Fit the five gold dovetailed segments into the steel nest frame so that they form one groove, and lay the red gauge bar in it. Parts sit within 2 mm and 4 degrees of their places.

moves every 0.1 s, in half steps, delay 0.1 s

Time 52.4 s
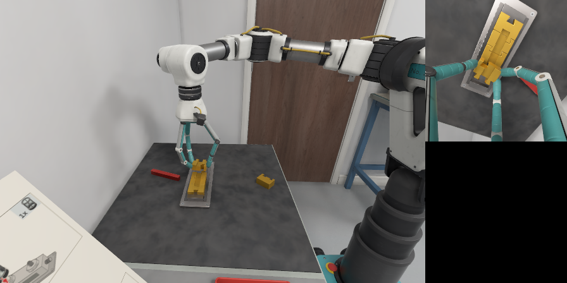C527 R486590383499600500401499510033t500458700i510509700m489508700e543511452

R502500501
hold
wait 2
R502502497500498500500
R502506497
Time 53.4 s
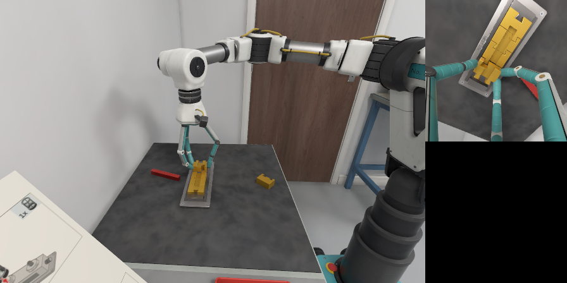C527 R486592384500600500400500504033t500458700i510509700m489508700e543513453

R500504496
R502506497
R504508498
R504510498
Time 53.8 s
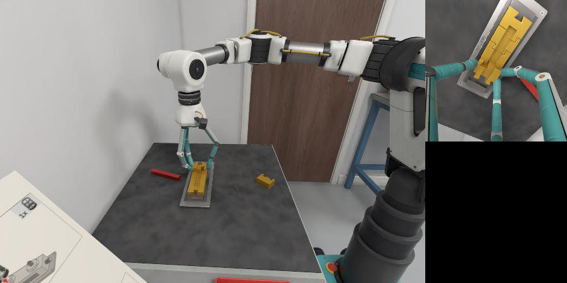C527 R486593384500600500400500504033t500458700i510508700m489508700e543513453

R504512498
R504512498
R504512498
R503510499
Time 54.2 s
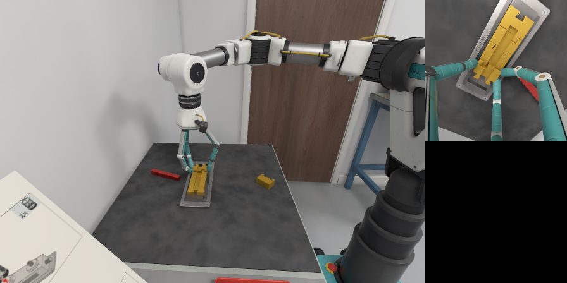C527 R486596384500600500400500504033t500458700i509508700m489508700e543515453

hold
hold
hold
Rt500471500i514508500m488507500
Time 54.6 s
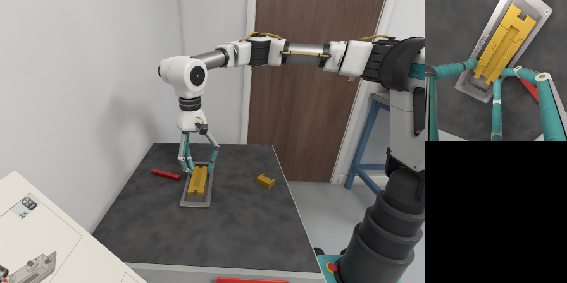C527 R486597384500600500400500504033t500458700i509508700m489508700e543515453

Ri513507499m486508500
Rt500471499i512508499m486509500
Rt500483498i508505500m493505500
Rt500497499i501500501m501499500
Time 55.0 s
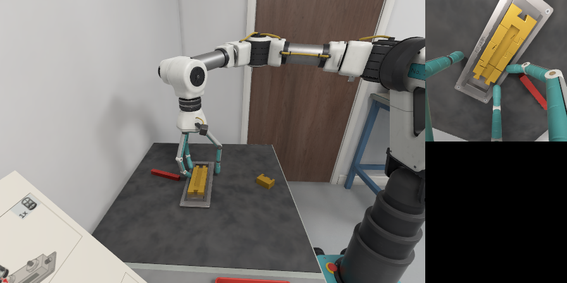C527 R486597384500600500400500504073t500428700i522515698m476516699e543515453

Rt500504500i499497501m504497500
Rt500507500i497496500m504496500
hold
Rt500502500i499499500
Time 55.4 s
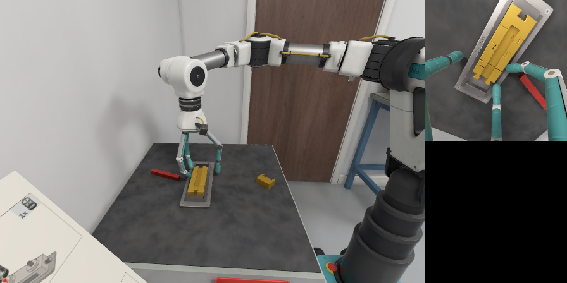C527 R486597384500600500400500504068t500430699i522513699m479513699e543515453

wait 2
R501476498e499486497
R501456498
R512446495500506500500
R526454494500512500500
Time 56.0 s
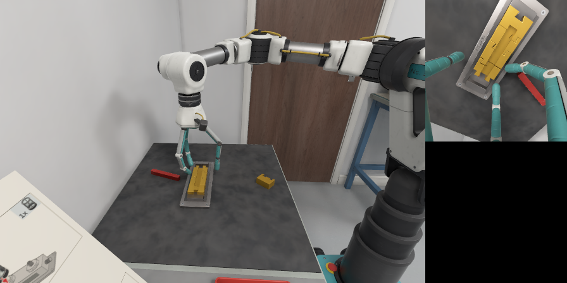C527 R486593384500600500400500504066t500431699i521513699m479512699e543513453

R555468492500524500500
R582478489500536500500
R615486485500550500500
R640492481500560500500e527480545
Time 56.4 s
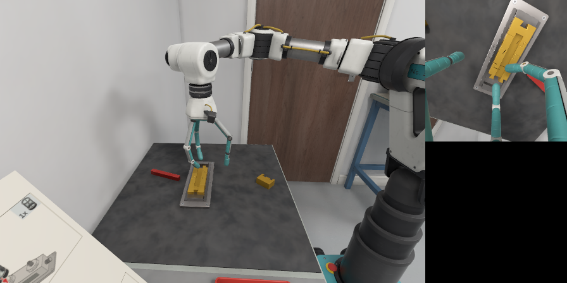C527 R496588383500600500402500520066t500431699i521513699m479512699e545510456

R654500480501566498500
R657506479501568498500
R644516481501562498500
R622520484499554497500
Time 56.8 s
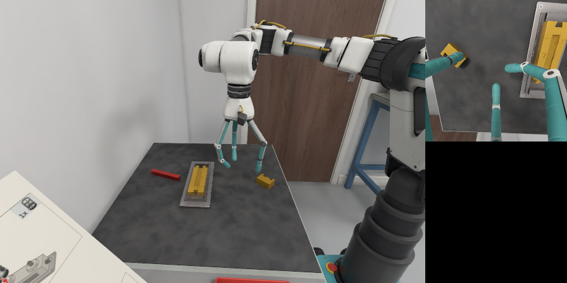C527 R521589380499600500416499554066t500431699i521513699m479512699e549506463

R589520489499540497500
R561518491499528497500
R533512494
hold
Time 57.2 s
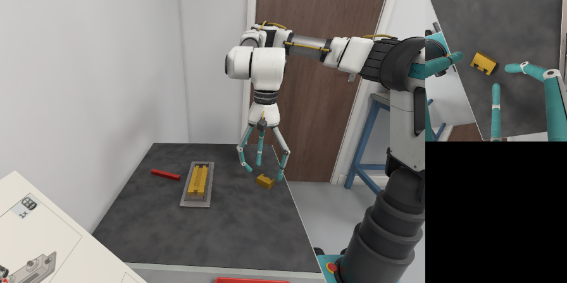C527 R535592378499600500430500572066t500431699i521513699m479512699e550507465

hold
hold
hold
R501506498e502496501
R501516498500498500500e500504500
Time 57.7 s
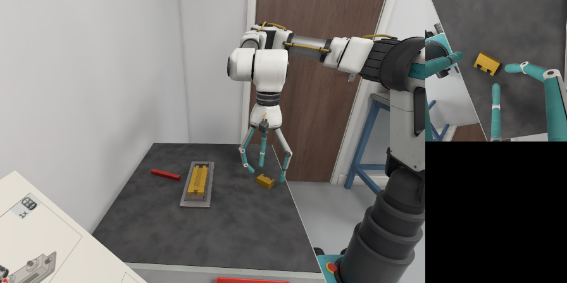C527 R536593378500600500431500573066t500431699i521513699m479512699e550507465

R501524498
R501528498
R501524498
R501520498
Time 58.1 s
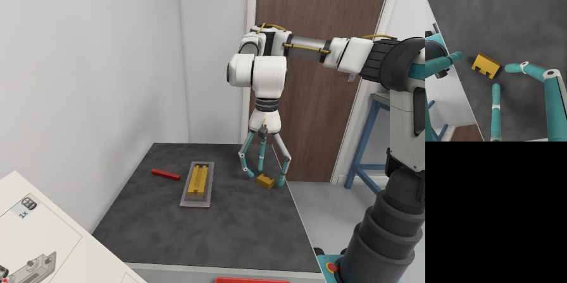C527 R536597378500600500431500572066t500431699i521513699m479512699e549508464

hold
hold
hold
hold
Rt500527500i490494500m510494500
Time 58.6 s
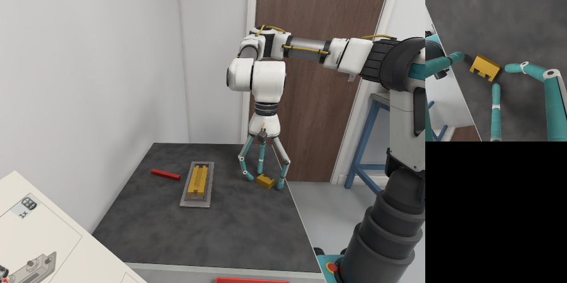C527 R536599378500600500431500572066t500431699i521513699m479512699e549510464

Rt500529500
Rt500525500
Rt500512500
Rt500516499i496496499m503496499
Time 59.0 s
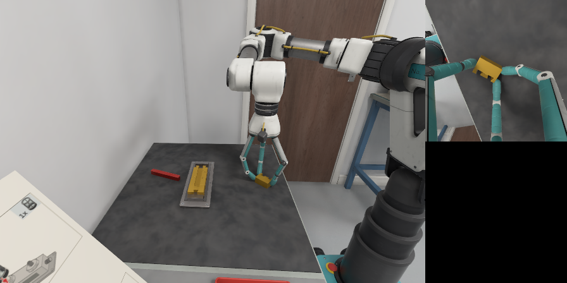C527 R536599378500600500431500572038t500456700i513509700m487509700e549510464

Rt500521498i495493499m504493499
Rt500524497i494489498m505489498
Rt500525495i493485496m507485496
Rt500526494i492480494m508480494
Ri492476493m509477493
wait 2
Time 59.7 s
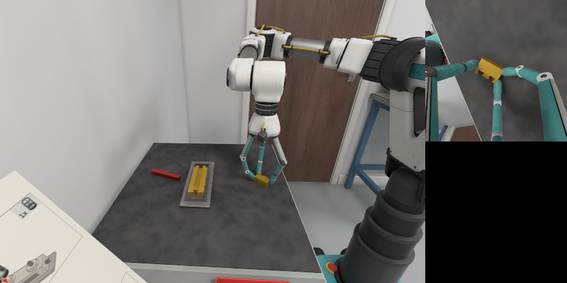C527 R536599378500600500431500572036t500459700i512510700m488510700e549509464

hold
R504482498
R501466498
R497448498502508501500
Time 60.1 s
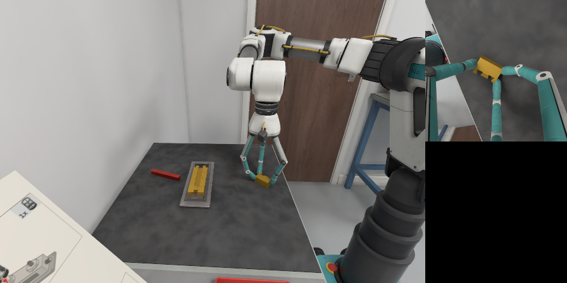C527 R536598378500600500431500572035t500457700i513508700m488508700e549509464

R490442501502520501500
R479448504500540500500
R466460511500562500500
R453476514500586500500e508486507
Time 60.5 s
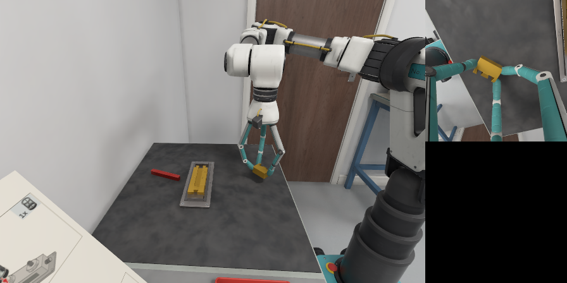C527 R533589379500600500442500581035t500457700i513508700m488508700e550505465

R439488518500604500500e505488503
R434494520500616500500e503492502
R431498520499620502500e504494505
R431498520501622503500
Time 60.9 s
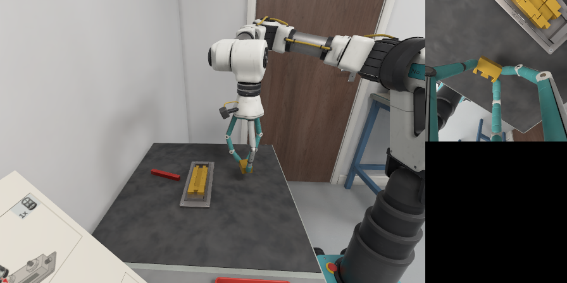C527 R523587382500600500499500600035t500457700i513508700m488508700e551503465

R431498520501622503500
R431496520501622503500
R430496522499622502500
R430500522499622502500e497498494
